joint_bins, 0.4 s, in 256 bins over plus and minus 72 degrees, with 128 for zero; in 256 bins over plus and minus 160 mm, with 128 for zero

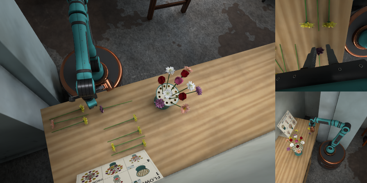R joints 21 -16 118 -2 73 -111, 474 -165 926, 6 -6 -100, -100 -2 -6, 28. Base. Camera 832 -184 1968, -26 28 -92, 51 85 11

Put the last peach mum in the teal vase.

156 141 120 147 137 107 66 128 128 128
